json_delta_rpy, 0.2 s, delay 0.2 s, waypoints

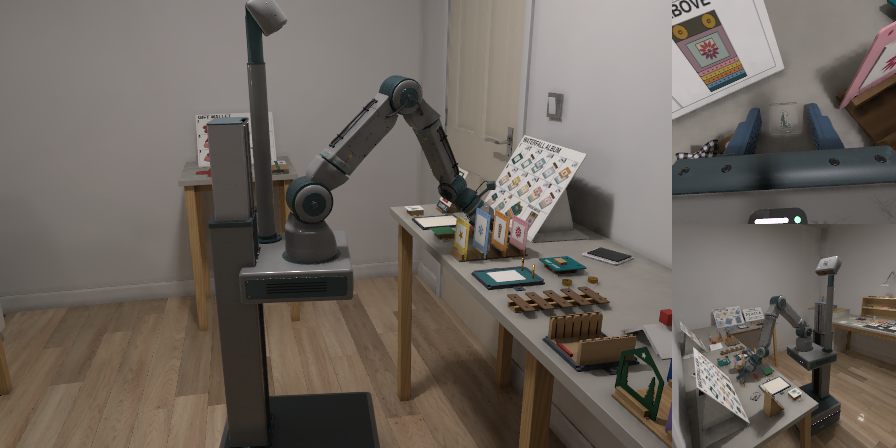R 658 117 17, 72 -24 -66, -32 -95 -1, 50. Base. Camera 90 -1500 564, 3 96 -29, 100 -4 -3

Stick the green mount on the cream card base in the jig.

{"arm": {"position": {"x": 0.6, "y": -0.6, "z": 8.1}}}
